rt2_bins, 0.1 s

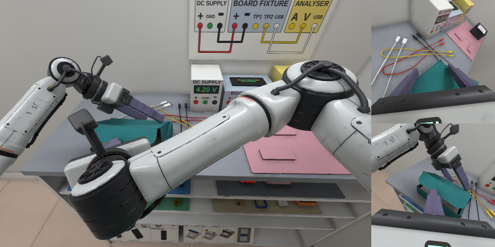R 445 152 966, 79 32 -53, 38 -93 0, 0. L 593 83 925, 15 -69 -71, -62 -62 48, 100. Base. Camera 153 -5 1282, 75 -5 -66, -7 -100 0

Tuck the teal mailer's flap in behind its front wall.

0 132 127 125 128 128 128 255 128 128 128 128 128 128 56 128 128 128
